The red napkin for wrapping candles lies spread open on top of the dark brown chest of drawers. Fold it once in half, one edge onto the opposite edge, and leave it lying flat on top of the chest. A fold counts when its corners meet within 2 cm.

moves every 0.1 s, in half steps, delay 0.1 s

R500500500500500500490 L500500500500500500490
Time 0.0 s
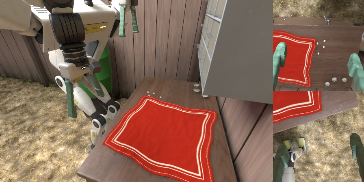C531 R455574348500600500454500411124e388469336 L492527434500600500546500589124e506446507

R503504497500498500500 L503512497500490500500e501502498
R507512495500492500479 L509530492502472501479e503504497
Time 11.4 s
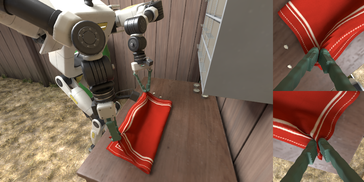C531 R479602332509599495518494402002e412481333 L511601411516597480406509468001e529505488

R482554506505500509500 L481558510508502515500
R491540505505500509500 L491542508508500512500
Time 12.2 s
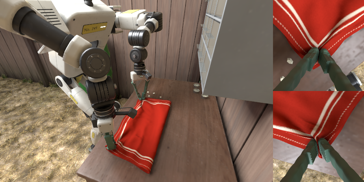C531 R474615334500600500518500402002e418488333 L506614414504599487405500469001e529517488

R500502497500500500529 L502502501500500500530
R498502496500500500535 L502502504500500500536
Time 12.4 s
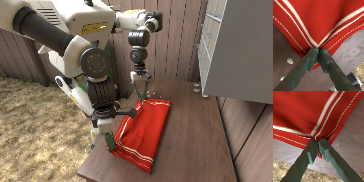C531 R474615334500600500518500402002e418488333 L506615414504599487405500469001e529517488

R497500495 L503502505
R497496495500500500536 L505496507500500500540e505484507
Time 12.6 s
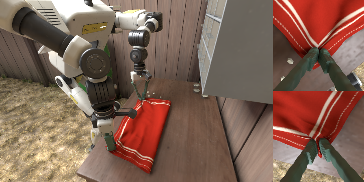C531 R474615333500600500518500402010e418488333 L506615414504599487405500470002e529518488

R497480495 L503480505500500500533e507472511
R497460495500500500524 L502460504500500500535e504454508
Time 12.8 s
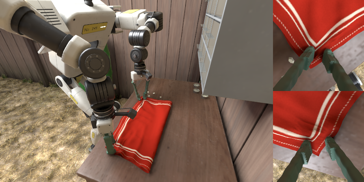C531 R473615333500600500518500402036e417488333 L506614415504599487405500469025e530516488

R498434496 L500434503e499432507
R498416499500500500527 L500416503500500500526e494410508
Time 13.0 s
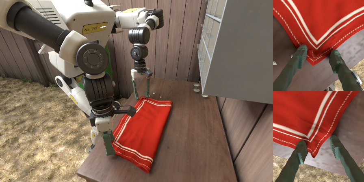C531 R473611332500600500518500402053e415485333 L507610415504599487405500469054e530512489

R497420500 L500418503e492412509
R500436497 L502434504e486424507
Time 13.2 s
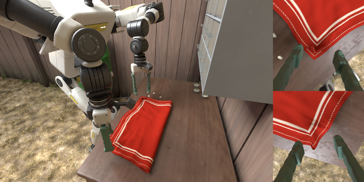C531 R473601332501600500518500402067e412480334 L507601416505599486405500469067e530502490

R500466497 L502466501e492454506
hold
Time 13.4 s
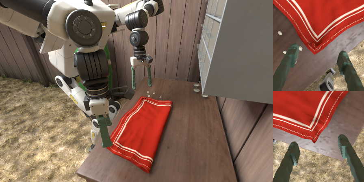C531 R473594332501600500518500402080e409476335 L507593416505599486405500469080e528493491

hold
hold
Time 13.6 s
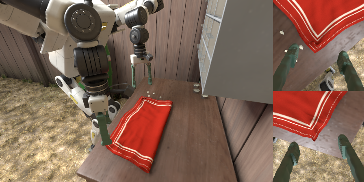C531 R473592332500600500518500402080e409475335 L507592416504599486405500469080e528491491

hold
hold
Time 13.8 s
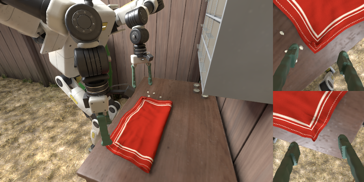C531 R473592332500600500518500402080e409475335 L507592416504599486405500469080e528491491

R499500502 L499500502
hold
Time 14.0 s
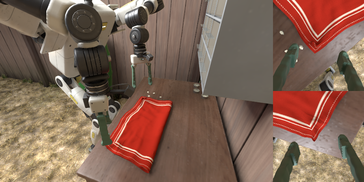C531 R473592332500600500518500402080e409475335 L507592416504599486405500469080e528491491

L500498500
hold
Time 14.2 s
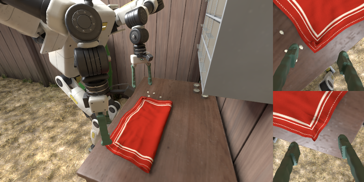C531 R473592332500600500518500402080e409475335 L507592416504599487405500469080e528491491

hold
hold
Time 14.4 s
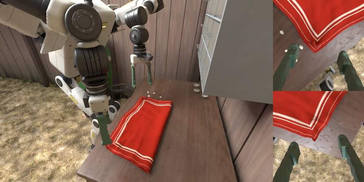C531 R473592332500600500518500402080e409475335 L507592416504599486405500469080e528491491

hold
Le507520501
Le512532502
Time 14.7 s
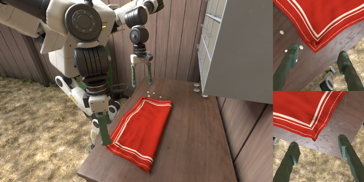C531 R473592332500600500518500402080e409475335 L507592416505599486405500469080e528491491

R500500500500500500460 L501504498500500500460e508532499
R497508503500500500460e500500500 L508516491500500500460e507540495
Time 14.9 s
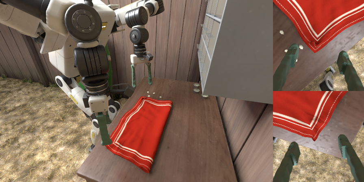C531 R473592332500600500518500402080e409475335 L507592416504599486405500469080e529495491

R492518506500500500460e499512494 L516534484500500500460e502542491
R488532508500500500460e498518490 L521552478500500500460e498546483
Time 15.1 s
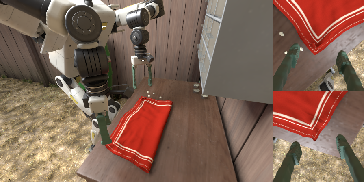C531 R472593332500600500518500402073e409475335 L508593415504599486405500469076e530499491

R482542509500500500460 L525566474500500500460e494564479
R483544512500500500460 L519566477498500499460e496580483
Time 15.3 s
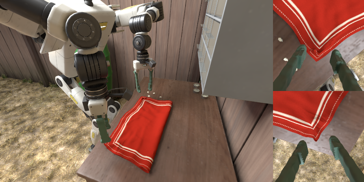C531 R471598333500600500518500402040e409477334 L510601412504599487405500469043e529504489

R483544512500500500463 L513560485498500499464e496568492
R487540510 L507544495
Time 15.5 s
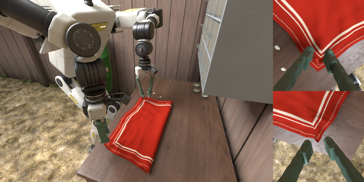C531 R469603335500600500518500402019e409480333 L512608410504599487405500469014e529513487

R491536505 L500524500
R492534504 L494510511e506496508
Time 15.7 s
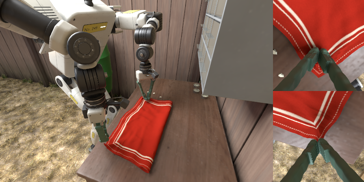C531 R467607336500600500518500402000e409482332 L513612410504599487405500470000e528517487

R496532502 L491504524e511480512
R499526502 L489500529e513472516
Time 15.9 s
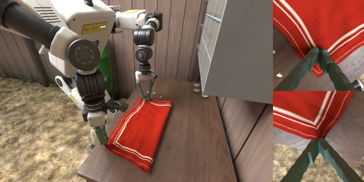C531 R467611336500600500518500402000e410484332 L512613411504599486405500470000e529517488

R500522500 L487500531
R504512498 L487500528
